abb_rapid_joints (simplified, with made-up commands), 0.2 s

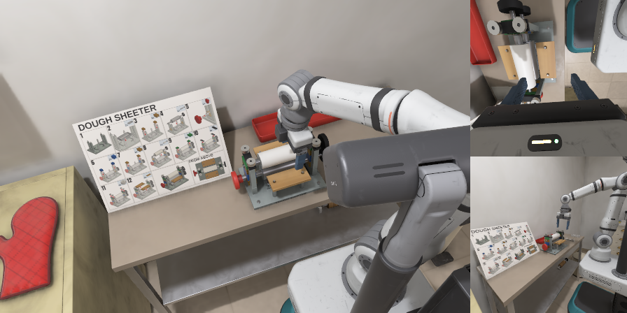R joints -23 -15 124 -2 66 113, 353 116 979, 10 0 -99, -99 -1 -10, 83. Torso joints 319. Base. Camera -227 367 1697, 65 -11 -75, -28 -95 -10
MoveAbsJ [-23.0,-15.1,123.9,-2.3,65.8,113.3], v10, fine, tool0;
g_MoveTo 83.0;
Set_torso [318.8];
Set_base [0.0,0.0,0.0];

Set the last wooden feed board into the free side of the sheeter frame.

MoveAbsJ [-21.5,-13.4,116.4,-0.3,75.9,111.1], v200, fine, tool0;
g_MoveTo 110.0;
Set_base [-0.1,0.0,0.0];
